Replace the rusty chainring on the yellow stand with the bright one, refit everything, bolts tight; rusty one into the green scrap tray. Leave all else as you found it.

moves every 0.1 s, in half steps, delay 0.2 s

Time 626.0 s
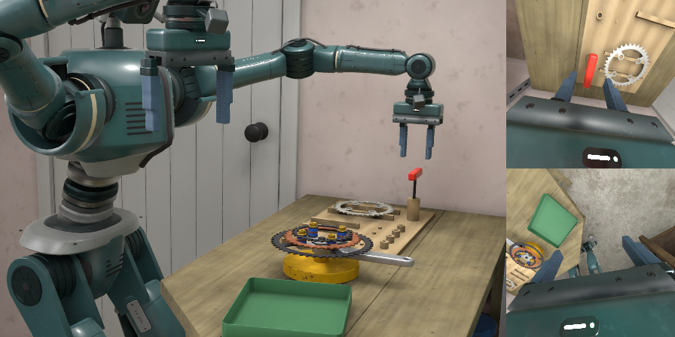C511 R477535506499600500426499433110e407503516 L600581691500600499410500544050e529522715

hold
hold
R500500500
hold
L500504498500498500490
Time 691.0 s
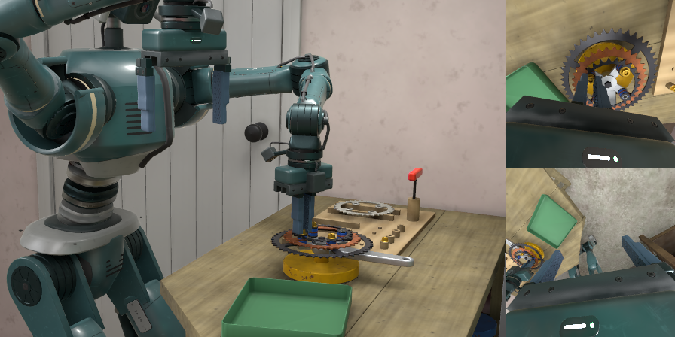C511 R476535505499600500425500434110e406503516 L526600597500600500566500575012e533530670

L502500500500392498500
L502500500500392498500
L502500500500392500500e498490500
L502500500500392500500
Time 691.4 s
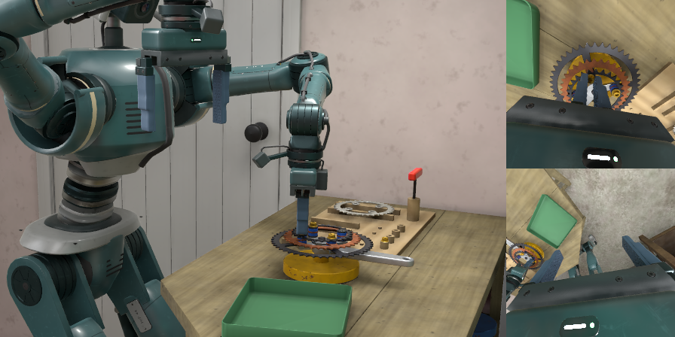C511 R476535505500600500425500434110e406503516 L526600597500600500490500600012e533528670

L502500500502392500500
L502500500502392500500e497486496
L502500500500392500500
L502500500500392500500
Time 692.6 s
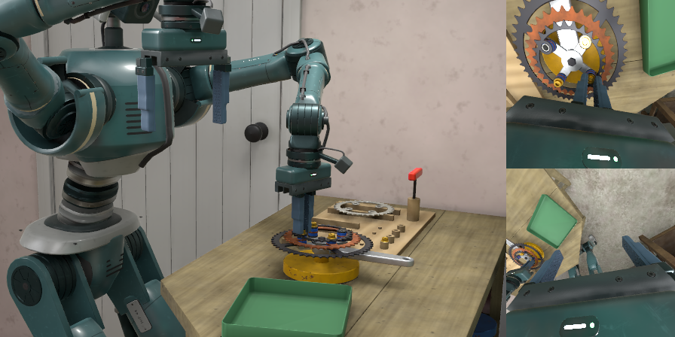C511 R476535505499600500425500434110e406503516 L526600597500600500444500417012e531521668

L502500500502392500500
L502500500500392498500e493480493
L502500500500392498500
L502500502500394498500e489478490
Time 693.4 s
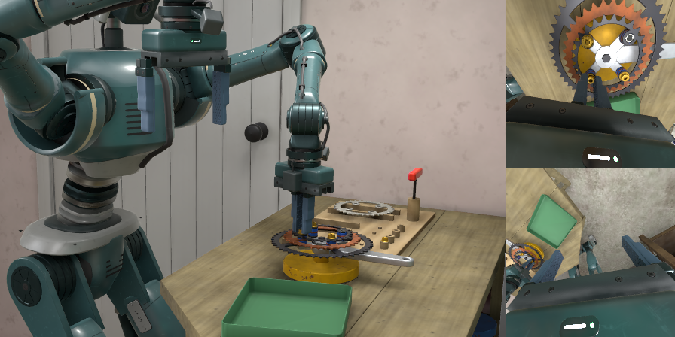C511 R476535505499600500425500434110e406503516 L526600597500600499579500438012e528514666

L502500502500486498507
hold
L500500500
L500500500502510502500
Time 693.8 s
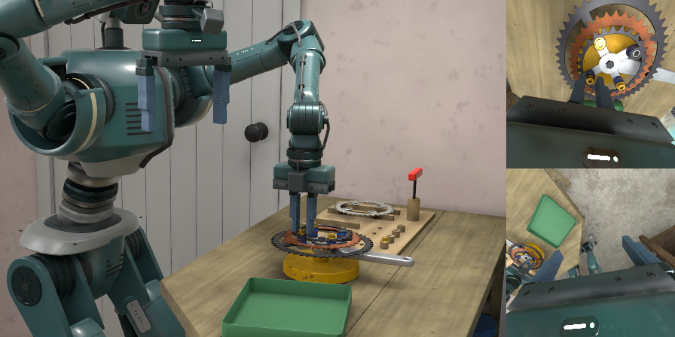C511 R477535505499600500425500433110e406503516 L526600598501600499591499458019e527511665

L500500500502524502500
L500500500500550500500
L498500500500578500500
L498502500500596500500e507516505
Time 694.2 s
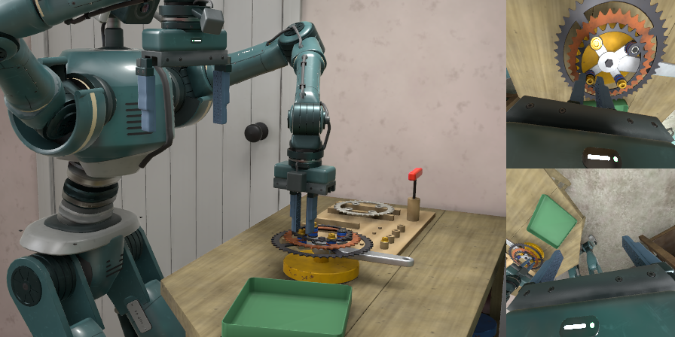C511 R476535505499600500425500434110e406503516 L526600597500600500580500440019e528513665

L500500498500604500500
L500500500500608500500e507514507
L500500500500608502500
L500500500500606502500
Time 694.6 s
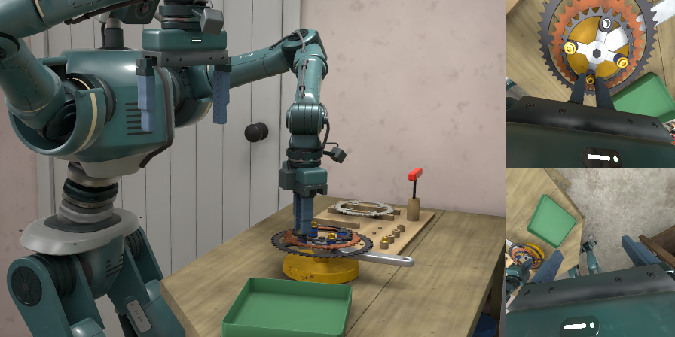C511 R476535505499600500425500434110e406503516 L526600597500600500526500403019e529516666

L500502500500606500500e505516505
L500500500500608500500
L500498500500608500500e504510503
L500500500500608500500
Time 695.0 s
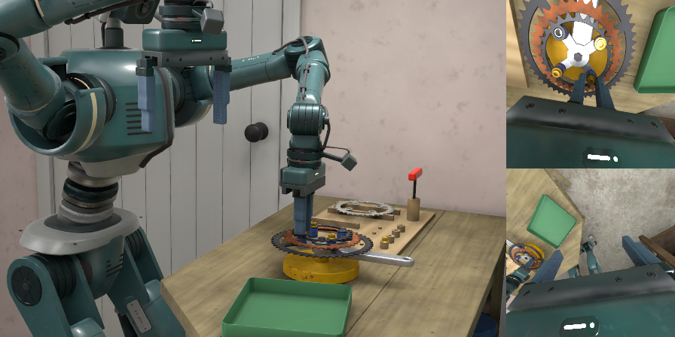C511 R476535505499600500425500434110e406503516 L526600597500600500439500421019e531521668

L500500500500608500500
L500500500500606500500e503512504
L500500500500606500500
L498500500500608500500e502508500
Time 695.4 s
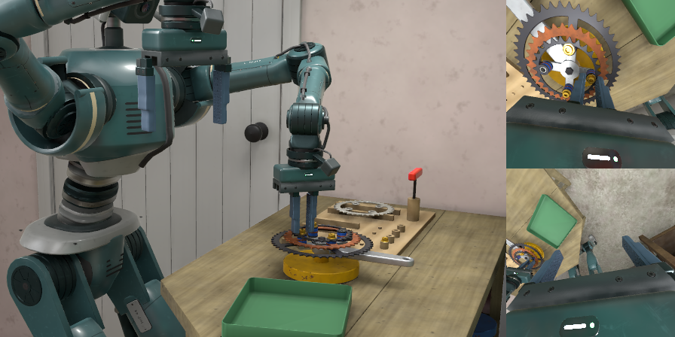C511 R476535505499600500425500434110e406503516 L526600597500600500401500490019e532524669

L500502500500608500500
L500500500500608500500
L500500500500606500500e502508502
L500500500500606500500
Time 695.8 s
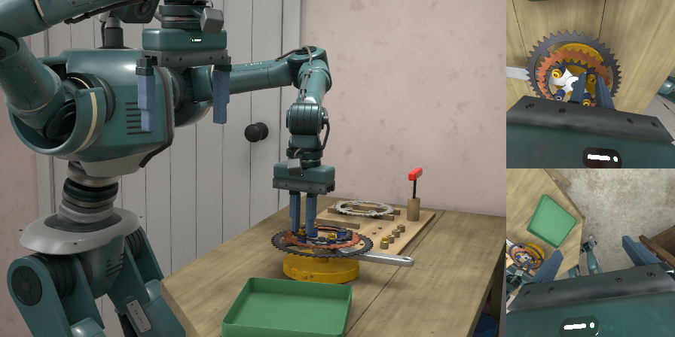C511 R476535505499600500425500434110e406503516 L526600597500600500425500566019e533526669

L500498498500608500500
L500500500500608500500e502508502
L500502500500608500500
L500500500500608500500e502508502
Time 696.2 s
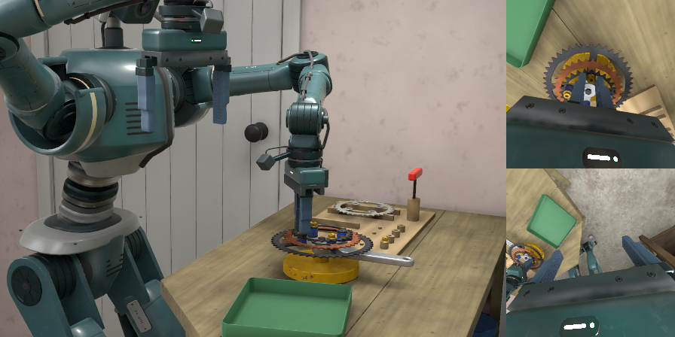C511 R476535505499600500425500434110e406503516 L526600597500600500496500600019e533528670

L500500500500606500500
L500500500500606500500e501506504
L500500500500604500500
L500500500500588500500e500500500
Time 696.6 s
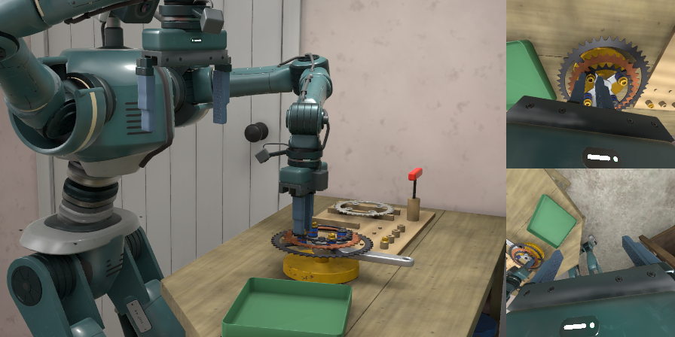C511 R476535505499600500425500434110e406503516 L526600597500600500570500572019e533530670

L500500500500562500500
L500500500500536500500
L500500500
hold
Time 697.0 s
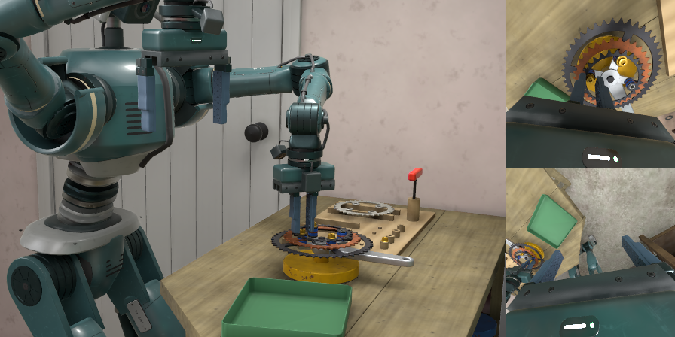C511 R476535505499600500425500434110e406503516 L526600597501600500595500530019e533531670

hold
L500500500500500500481
hold
hold
hold
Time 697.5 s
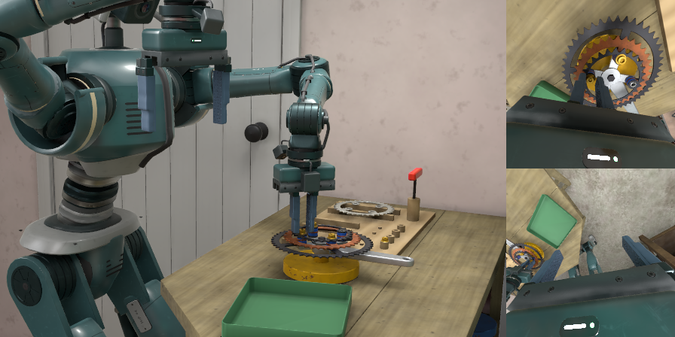C511 R476535505499600500425500434110e406503516 L526600597500600500596500529013e533531670

L502500500500496500500
L502500500500484500500
L502500500500464500500
L502500500500436500500
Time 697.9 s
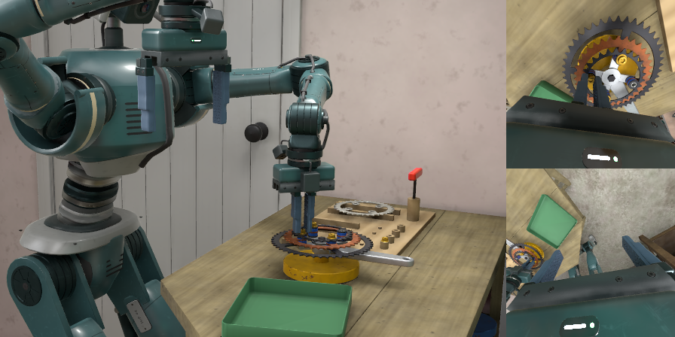C511 R476535505499600500425500434110e406503516 L526600597500600500596500530012e533531670

L502500500500410500500e498490498
L502500500500396500500
L502500500500392500500
L502500500500392500500e498490498
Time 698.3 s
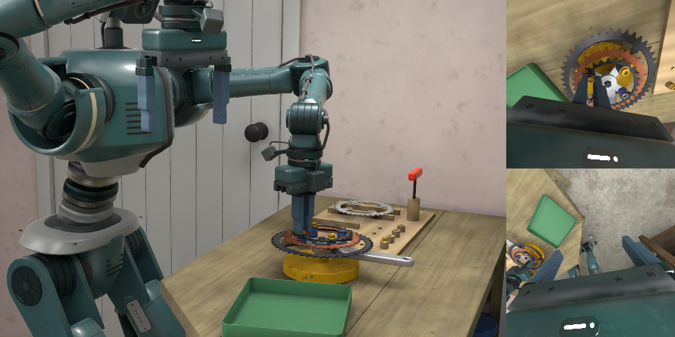C511 R476535505499600500425500434110e406503516 L526600597500600500566500575012e533530670

L502500500500392500500
L502500500500392500500
L502500500500392500500e498488500
L502500500500392500500
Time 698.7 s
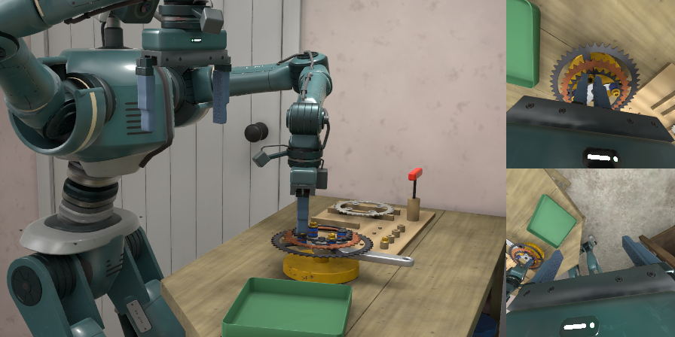C511 R476535505500600500425500434110e406503516 L526600597500600500490500599012e533528670

L502500500502392500500
L502500500502394500500e497488496
L502500500500392500500
L502500500500392500500e497486496
